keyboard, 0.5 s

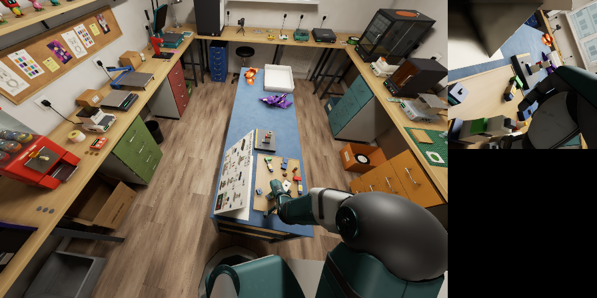R 266 747 264, 31 93 18, -14 -14 98, 26, tips 15 18 124, 15 75 126, 6 44 74. Base. Head 77 55. Camera 1684, 0 82 57, 100 0 0

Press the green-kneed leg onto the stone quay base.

> d7 i4 e22 j21
